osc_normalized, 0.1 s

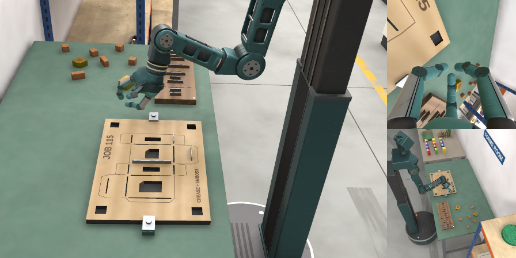R 478 17 86, 58 -31 -75, 37 -72 58, 16, tips 0 -17 153, 14 8 152, -14 8 152. Base. Camera 375 1215 853, -7 -80 -59, -100 4 6

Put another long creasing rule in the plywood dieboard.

[0.010, -0.184, 0.006, -0.129, 0.023, 0.120, 0.78, 0.000, 0.000, 0.000, 0.000, 0.000, 0.000, 0.000, 0.000, 0.000, 0.000, 0.000, 0.000]
